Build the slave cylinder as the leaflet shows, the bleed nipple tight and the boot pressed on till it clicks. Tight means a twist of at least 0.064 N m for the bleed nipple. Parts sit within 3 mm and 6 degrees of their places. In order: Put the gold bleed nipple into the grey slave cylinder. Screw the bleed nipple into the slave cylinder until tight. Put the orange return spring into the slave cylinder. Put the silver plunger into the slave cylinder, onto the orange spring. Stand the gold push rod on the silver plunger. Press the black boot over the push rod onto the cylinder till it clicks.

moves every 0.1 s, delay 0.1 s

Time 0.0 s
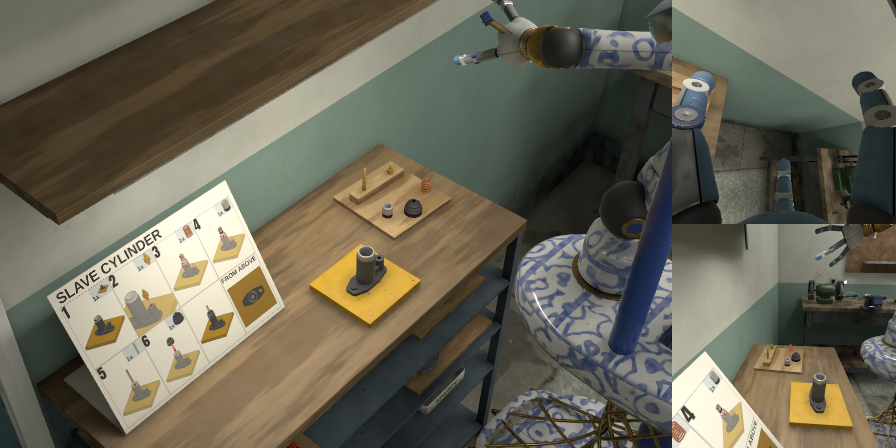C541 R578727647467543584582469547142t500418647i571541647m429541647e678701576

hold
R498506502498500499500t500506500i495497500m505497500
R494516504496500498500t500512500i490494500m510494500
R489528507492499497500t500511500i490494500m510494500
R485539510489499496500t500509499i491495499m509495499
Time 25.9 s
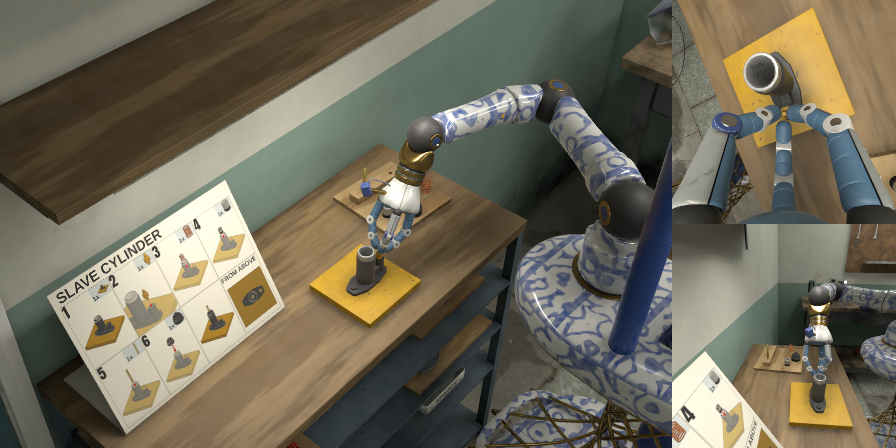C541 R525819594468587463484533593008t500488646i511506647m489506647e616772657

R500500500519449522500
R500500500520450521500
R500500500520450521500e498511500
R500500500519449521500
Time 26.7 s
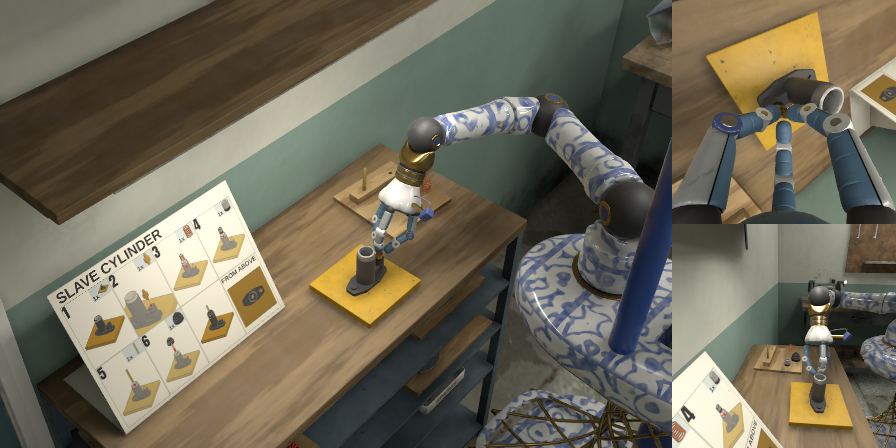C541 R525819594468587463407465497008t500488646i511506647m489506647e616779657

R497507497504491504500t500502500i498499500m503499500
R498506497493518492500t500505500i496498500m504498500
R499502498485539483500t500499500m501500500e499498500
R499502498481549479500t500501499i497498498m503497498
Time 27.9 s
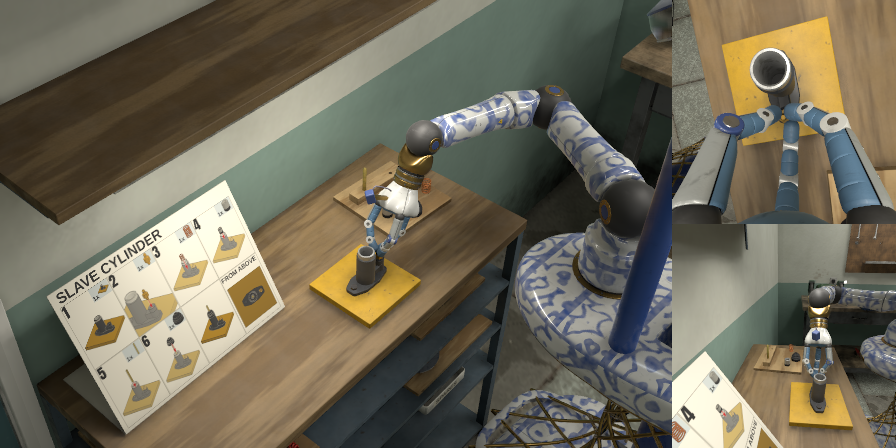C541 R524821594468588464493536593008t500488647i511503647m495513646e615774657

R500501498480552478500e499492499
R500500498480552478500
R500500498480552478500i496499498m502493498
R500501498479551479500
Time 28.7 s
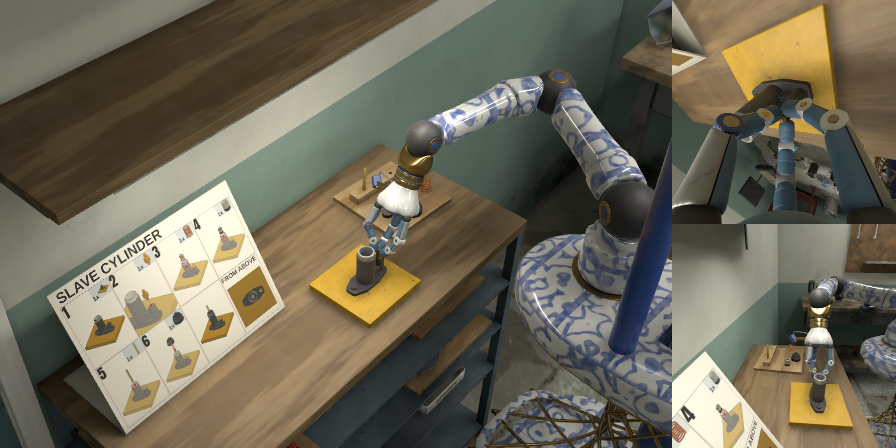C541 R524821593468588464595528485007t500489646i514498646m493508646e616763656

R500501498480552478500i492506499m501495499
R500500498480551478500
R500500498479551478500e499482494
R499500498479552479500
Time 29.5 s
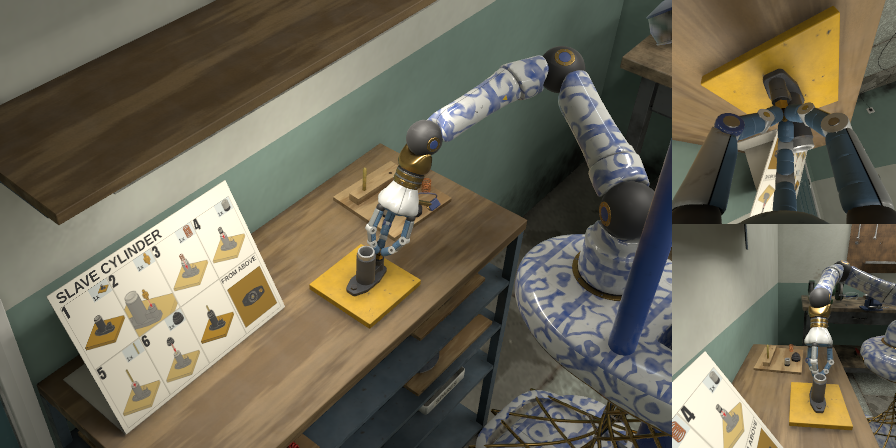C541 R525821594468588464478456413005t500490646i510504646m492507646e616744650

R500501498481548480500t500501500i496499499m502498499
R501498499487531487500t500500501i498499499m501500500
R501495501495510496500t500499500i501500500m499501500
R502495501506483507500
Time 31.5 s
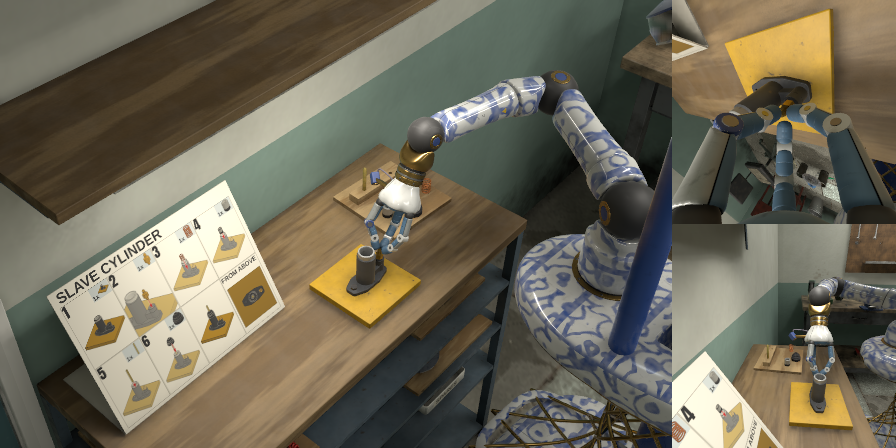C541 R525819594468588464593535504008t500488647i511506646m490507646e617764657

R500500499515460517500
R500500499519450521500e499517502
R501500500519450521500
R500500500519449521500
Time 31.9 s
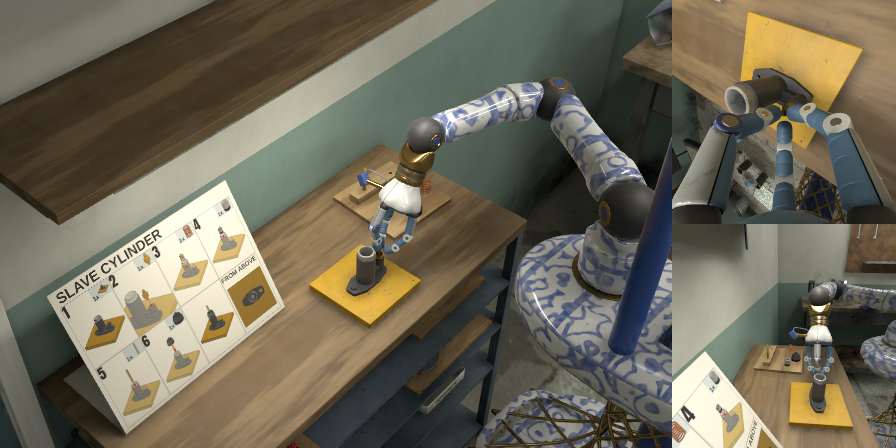C541 R525819594468587463566548557008t500488647i511506646m490507646e617768657

R500500500520449522500e499515501
R500500500520449522500
R501500500519450521500
R500500500519450521500e499511500
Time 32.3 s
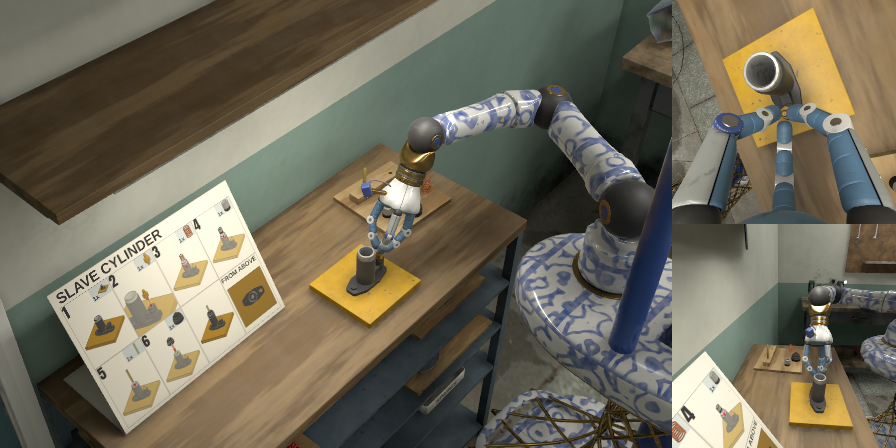C541 R525819594468587464484533593008t500488647i511506646m490507646e616775657

R500500500519449521500
R500500500519449522500
R500500500519449521500e499508500
R500500500520449522500
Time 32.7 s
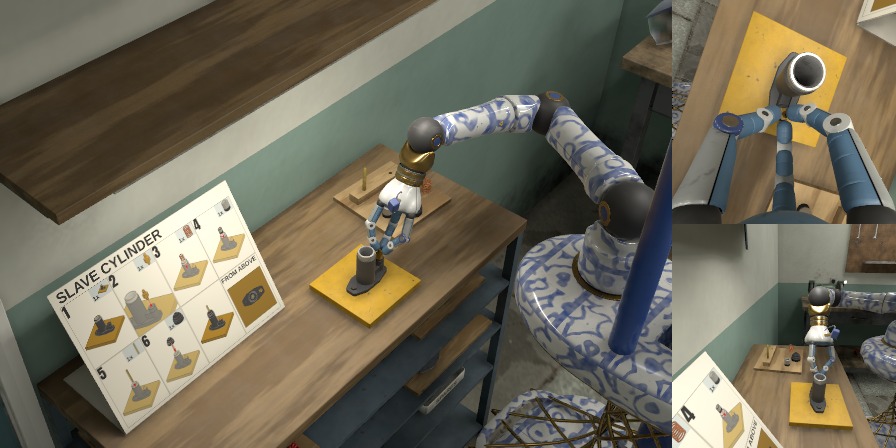C541 R525819594468587463420496560008t500488647i511506646m490507646e616779657

R500500500520449522500e498509499
R501499500519450521500
R500501499518453519500
R498505498512469513500e496508498
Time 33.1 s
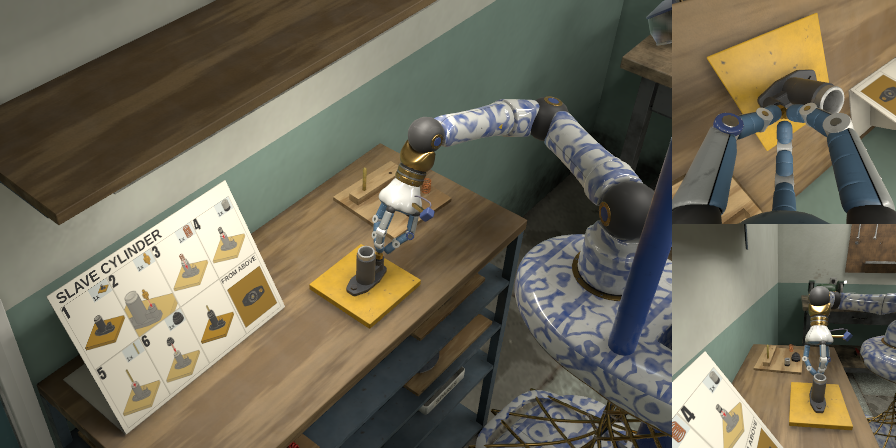C541 R525819594468587463408462489008t500488647i511506646m490507646e615781657

R497507497504491504500t500503500i498499500m501498500
R498505498493518492500t500505500i496498500m503497500
R499502499485539484500t500501500i496498500m499500500e499496500
R499502499481549479500t500502499i497499498m503498498
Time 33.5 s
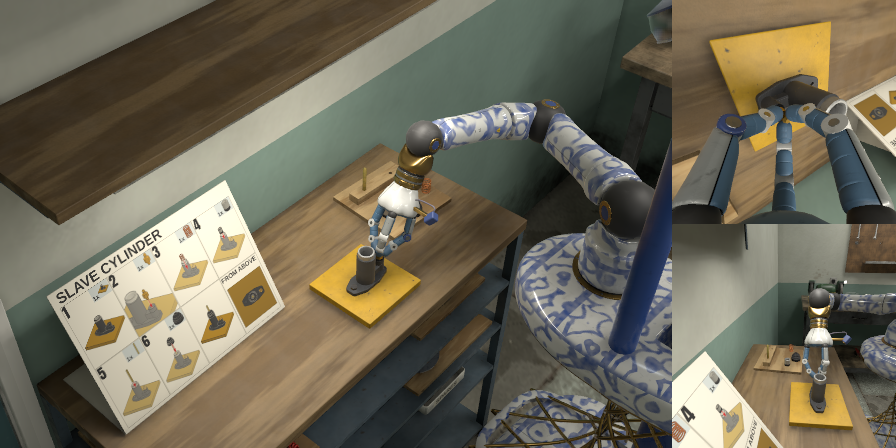C541 R525821593468587463406465497006t500490647i510505647m490507647e614783657

R499502499480551478500t500503498i495498497m504497498e500497500
R500501499480552478500i495499497m503495498
R500502499480552478500m503495498
R500502499480552478500m502493498e502494501
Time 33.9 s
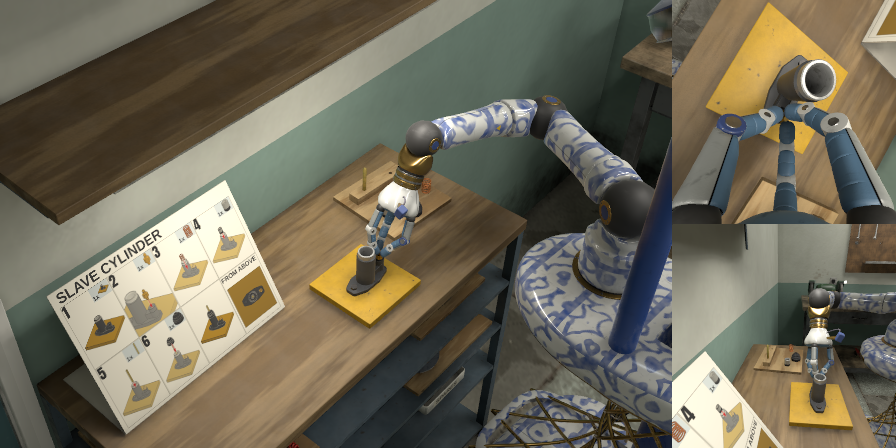C541 R524821593468587464425500567007t500490647i511503647m491510646e615780657

R500501499480552478500m502493498
R500501498480551478500e500495501
R500501498480551478500
R500501498480551478500e500494500
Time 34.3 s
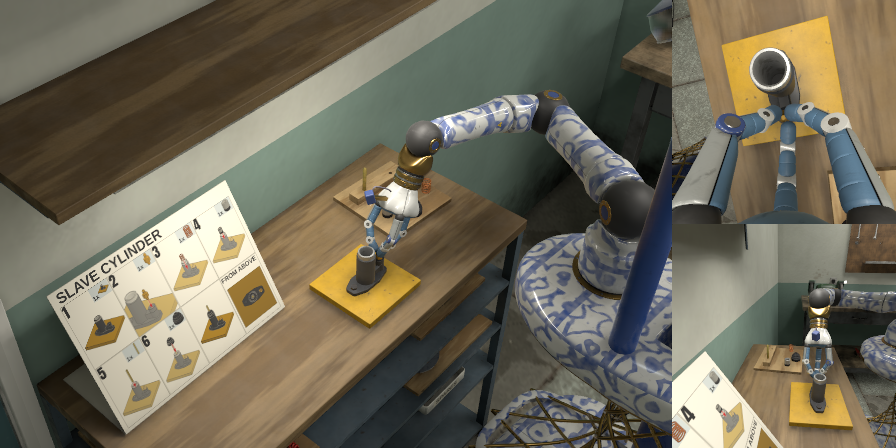C541 R524821594468588464493536593008t500489647i510503646m492510646e615777657

R500501499480552478500
R500501499480552479500
R500500499480552479500i496499499m503496499e502490500
R500501499480552478500
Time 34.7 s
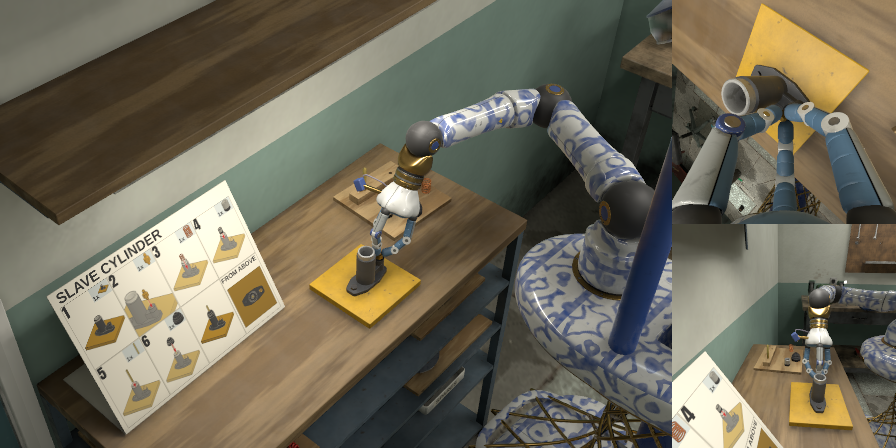C541 R524821593468588464572547550006t500489647i511503646m491507646e616772657

R500501499480551478500
R500501498480551478500e500488499
R501501499480552478500
R501501498479552478500
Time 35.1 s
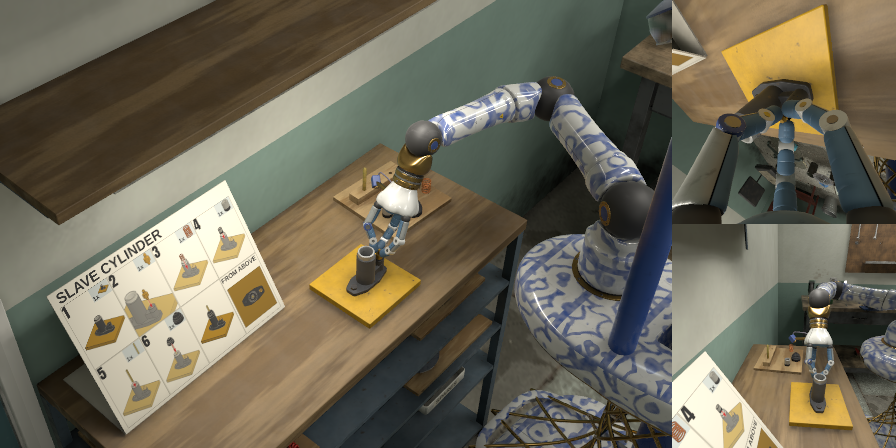C541 R524821594468588464595528485007t500490647i513498646m492508646e616768657

R500501498479552478500e500488498
R500501498480552478500i493507499m502495498
R500500498480551478500
R499500498480551479500e500482496
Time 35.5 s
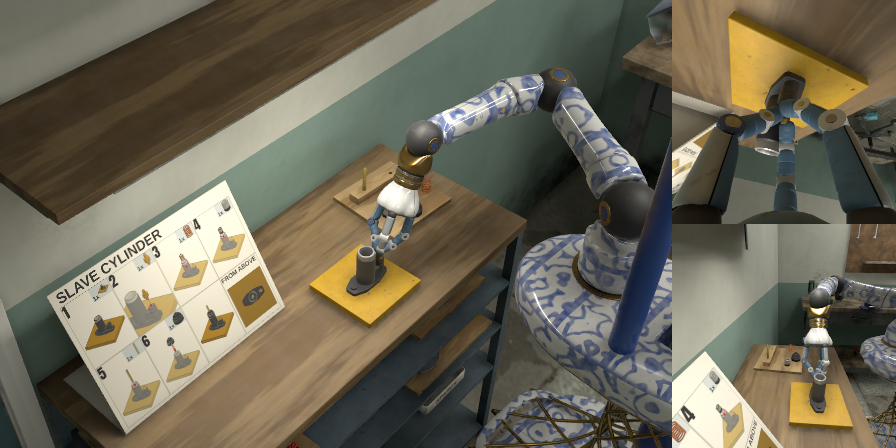C541 R525821594468588464561490422007t500491646i513496645m491509647e616762656

R499500498479552479500
R499500498479552479500i493504498
R499500498480552478500e498480493
R499501498480551478500
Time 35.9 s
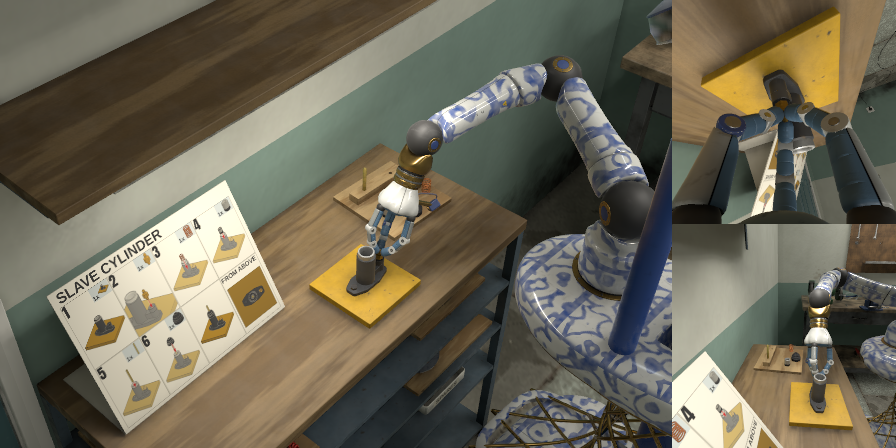C541 R525821594468587464488458410005t500491646i511503646m491507646e617753654

R500501498481548480500i496500499m502498499
R501498499487531487500t500501500i499500500m500501500e501479492
R502494500495510496500t500499500i500500499m499502501
R501495501506483507500t500499500i501500500m499502500
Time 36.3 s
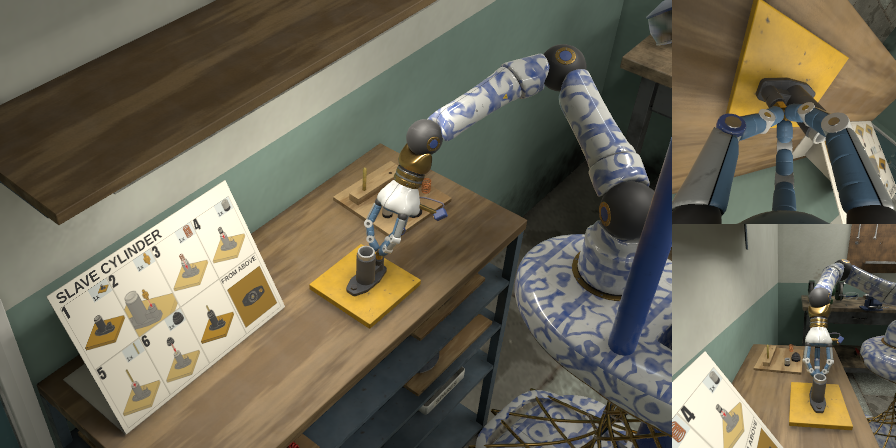C541 R525821594468588464435452441005t500490646i510504646m491506646e616745650

R501498501514462516500i501500500m499501500
R500500500518452520500t500498500i500501500m499500500
R500500500519450521500i500502500m499499500e502525510
R500500500520449522500i500502501
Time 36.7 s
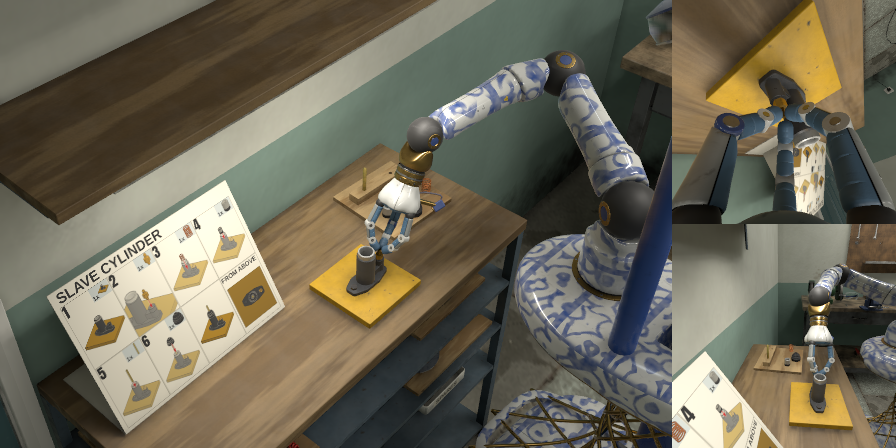C541 R525820594469587463496460408007t500489646i511504646m490507646e617752654

R500500500520449522500
R500500500520450521500t500499501m499500501e499521505
R501500500520450521500i500501500
R500500500519449521500m499500500
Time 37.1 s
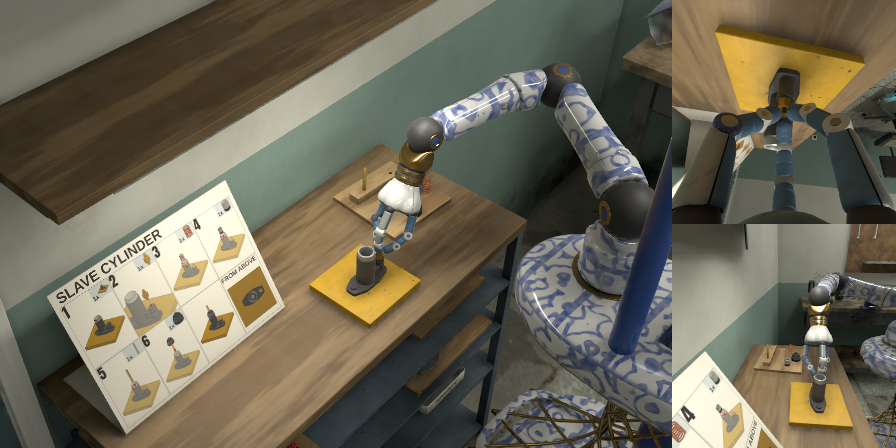C541 R525819594468588464561489421009t500488647i511506647m490507647e617759656

R500500499519449521500
R500500499520449522500e500518503
R501500500518453521500
R501500500512470513500
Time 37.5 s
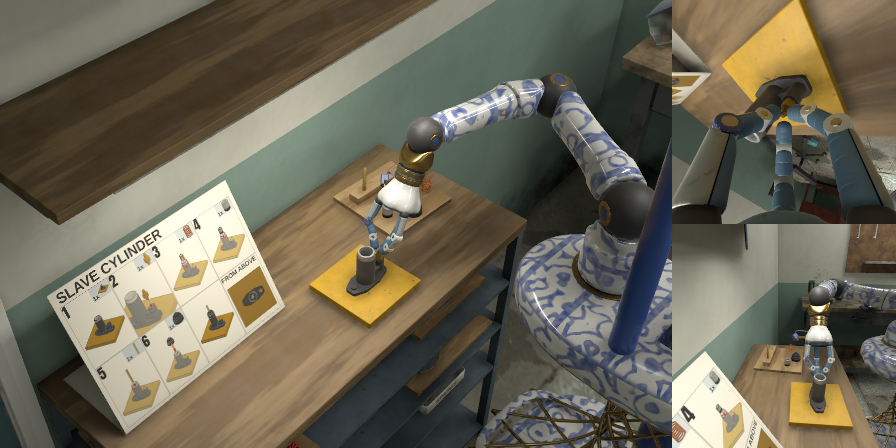C541 R525819594468587463595528484009t500487647i511506647m489506646e617766657

R500500500505488505500
hold
hold
R500500500507480508500
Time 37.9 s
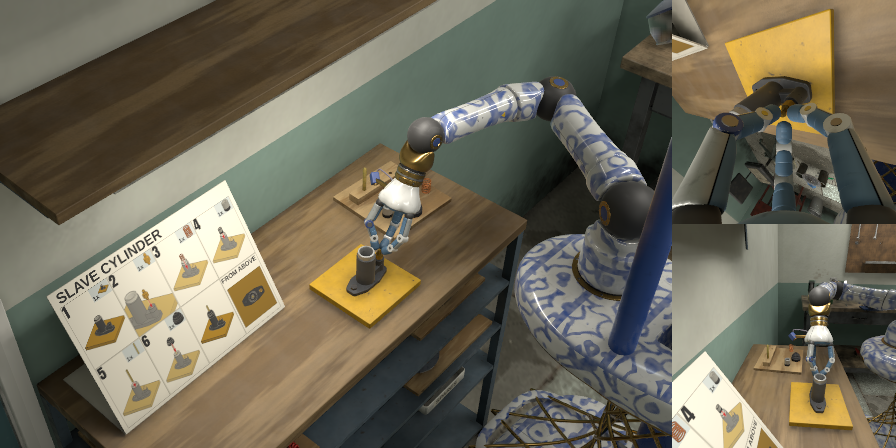C541 R525819594468587464593536504009t500487647i511506647m489506646e617768657

R500500500515460517500e499513501
R500500500519451521500
R501500500520450521500
R500500499520449521500e498511500
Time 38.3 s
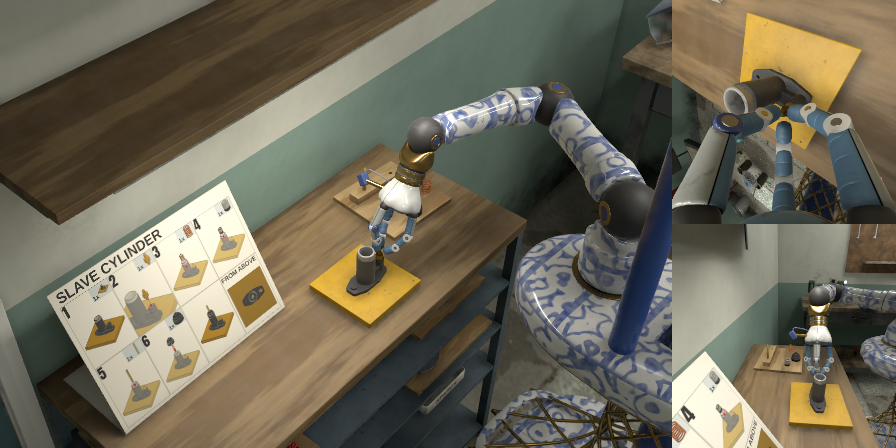C541 R525819594468587464566548557009t500487647i511506647m489506646e617772657

R500500500519449521500
R500500500519449521500
R500500500519449522500e498511500
R500500500519449522500
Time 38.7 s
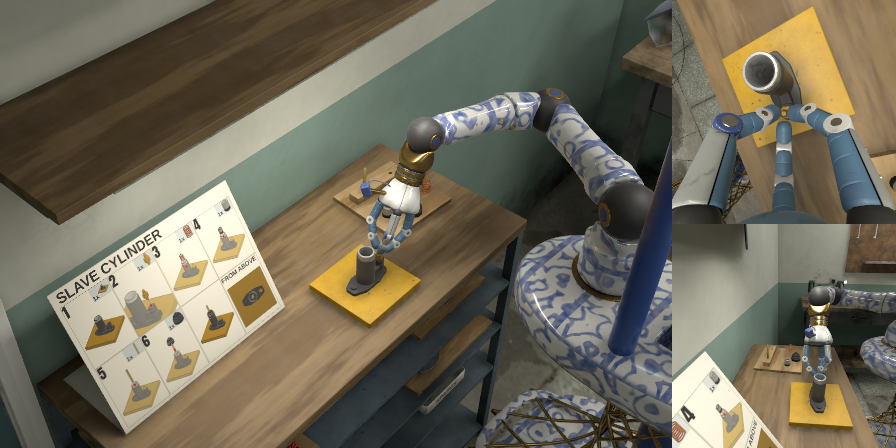C541 R525819594468588464494536593009t500487647i511506647m489506646e616776657

R500500500519449521500
R500500500520450521500e498510499
R500500500519450522500
R501500500519449522500
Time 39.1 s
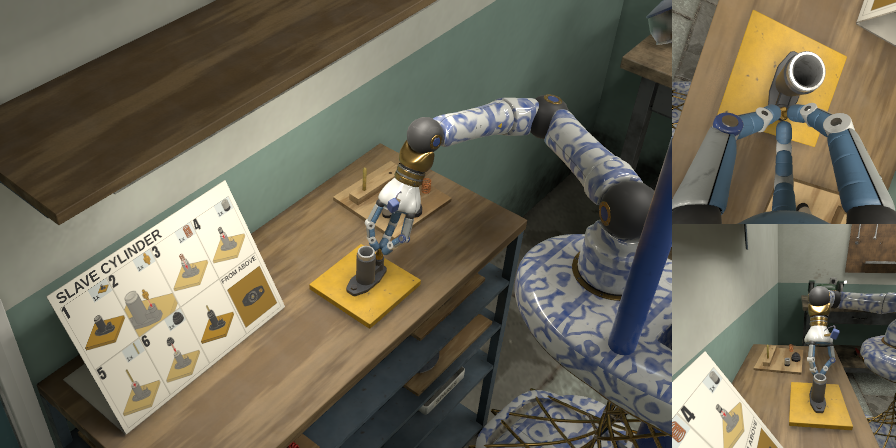C541 R525819594468587463420496560009t500487647i511506647m489506646e615781657

R501501499519449521500e498508499
R500500499520449521500
R499500500519453520500
R498503499512470513500e498507499
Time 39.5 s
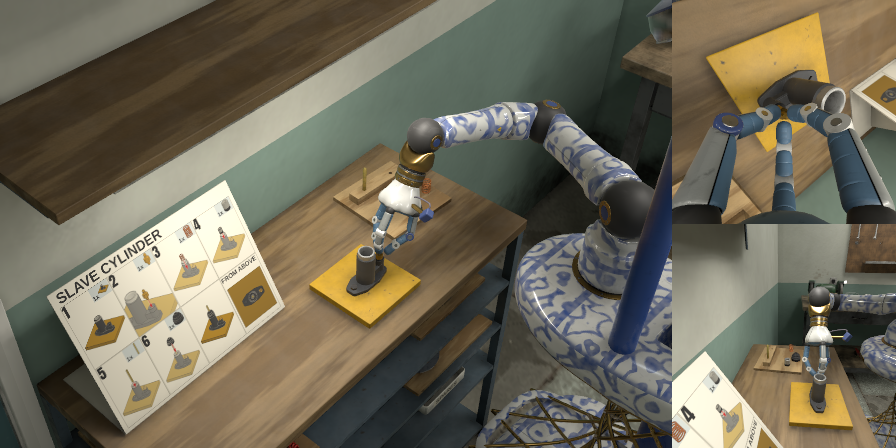C541 R525820594468588463406465497009t500487647i511506647m489506646e615783657

R497507497503491504500t500504500i498499500m502499500
R498506497493518492500t500506500i496497500m504498500
R499502499485539483500t500501500m499500500
R499502499481549479500t500502499i498499499m502498499e501494501
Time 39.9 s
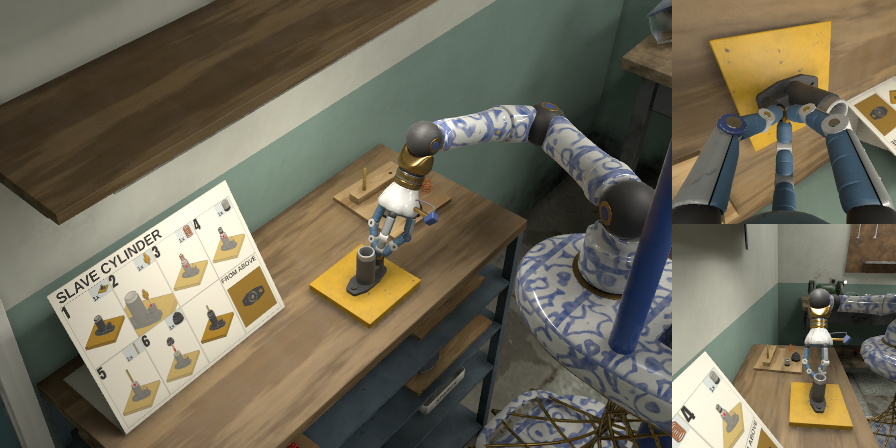C541 R525821593468588464406465497007t500490648i510506647m490507647e614785656

R499502500481551479500t500504497i495498496m504496497e502498501
R500502500481552478500i495498497
R500502499480552478500
R500501499480552478500i494500498e502497501
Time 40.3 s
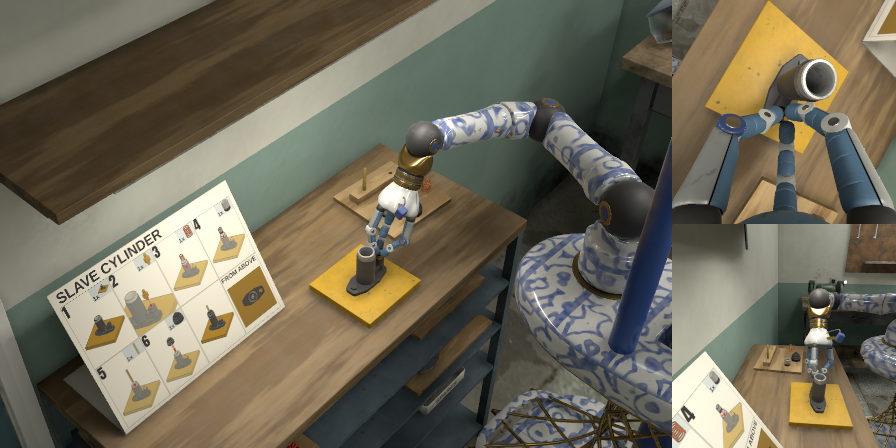C541 R524821594468588464425500567007t500490646i511503647m491510646e614782657

R500501499480551478500
R500501498480551478500
R500502498480552478500e501493501
R500501499480552478500
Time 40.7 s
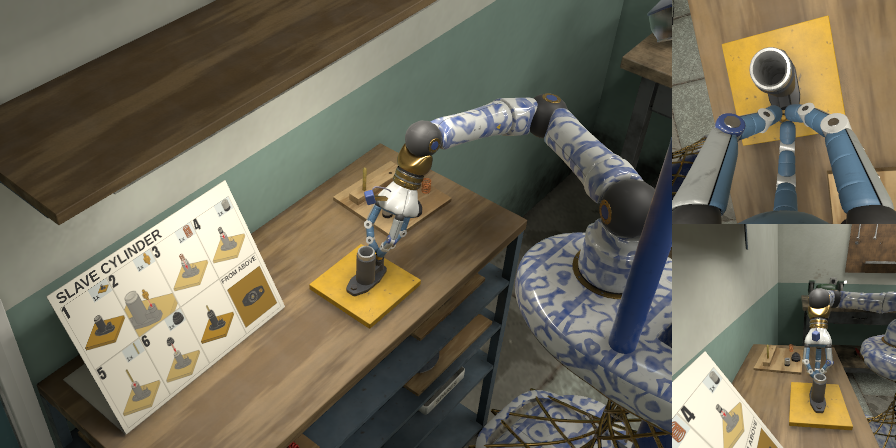C541 R524821593468588464503539592007t500489647i510505647m491509646e615778657

R500501499480552479500i496498498m503495498e502495501
R500500499480552479500
R500501499480552479500
R500501499480551478500m503498499e501491500
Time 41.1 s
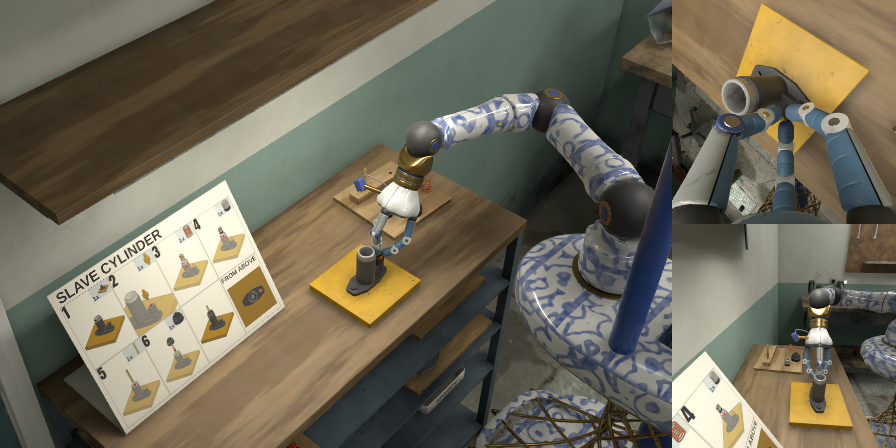C541 R524821593468587464566548558006t500489647i511504647m492507645e615776657

R500501499480551478500i494500498m502496499
R500501499480551478500e501492500
R501501499480551479500
R501501498480551479500e500491499
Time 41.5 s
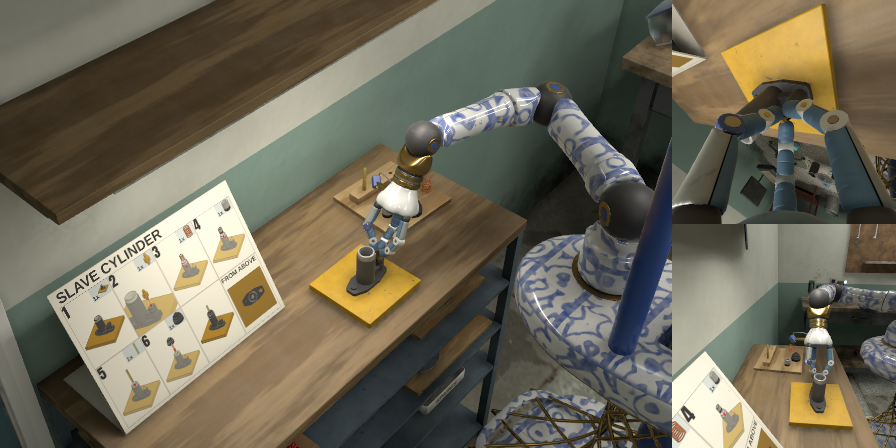C541 R524821594468587464594524475007t500490646i513499646m492508646e616770657

R500501498480551478500
R500501498480550478500
R499501498480551479500e500485498
R499500498480551479500
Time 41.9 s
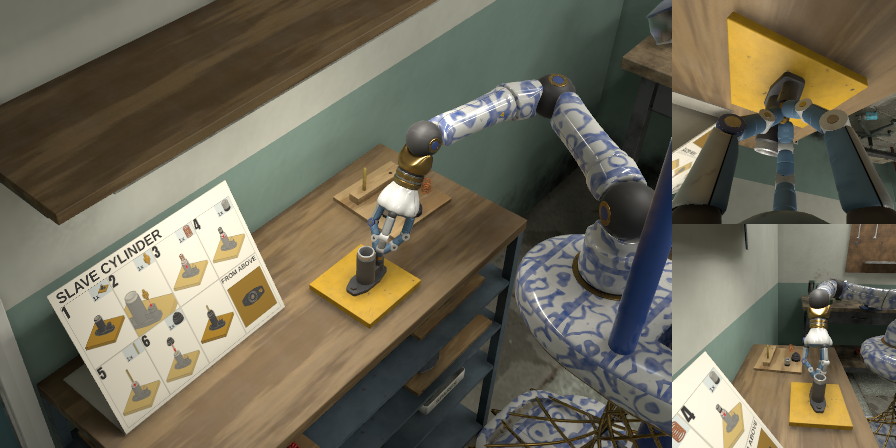C541 R525822594468588464553485417007t500491646i513499646m490508647e616765656

R499500498480551479500
R499500498480551478500e498484496
R499501498479551478500i494499498m503497498
R499501498480551479500
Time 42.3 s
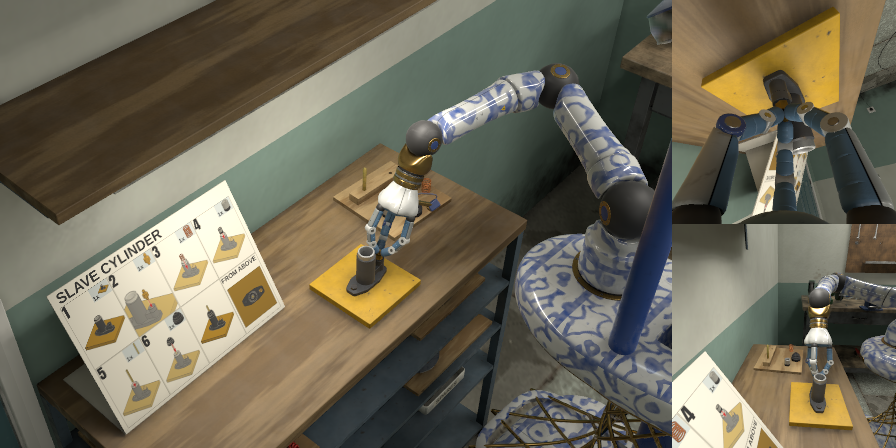C541 R524821594468588464487458410004t500491645i511503646m491506646e616759655

R500501498481548480500t500501500i497499498m502499499e500482495
R501497499487531487500i498500499m500501500
R502494500496509496500t500500499i499502500m499501501
R502495501507482508500t500500499i501502500m498501500
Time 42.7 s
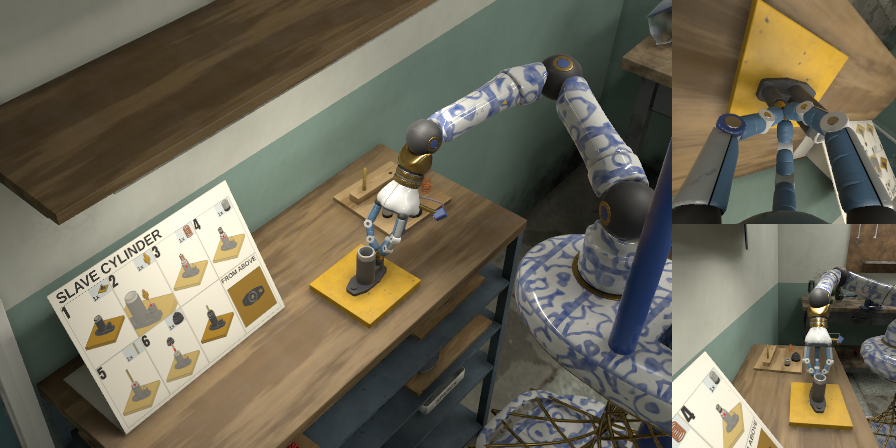C541 R525820594468588464435452441004t500491646i511502646m492506646e617752653

R501498501514461516500m499500500
R500500501518451520500t500498501i501502500m499500500e499523506
R500500499519450521500i500502501m499500501
R500500499520450522500t500498501i499502501e499520504
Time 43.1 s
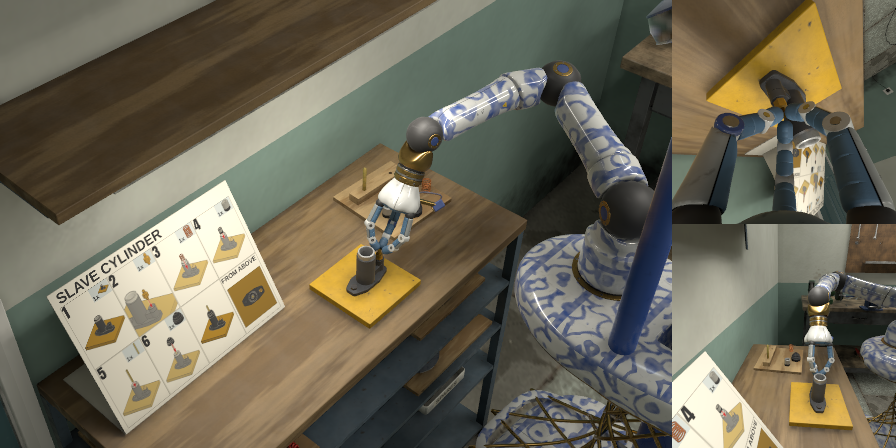C541 R525820594469587463496460408007t500490646i512504646m490507646e617759656

R500500500520449522500t500498501
R500500500520449521500i499501500m499499500
R501500500519449521500e498518502
R501500500519449522500
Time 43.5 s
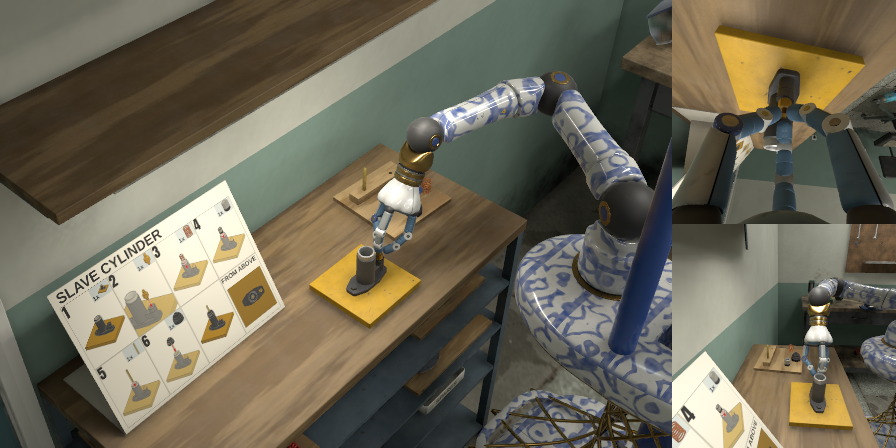C541 R525819594469588463568494427008t500488647i511506647m489506647e617766657

R500500500519450522500
R500500500520450522500e499514501
R500500499519453520500
R500500500512469513500
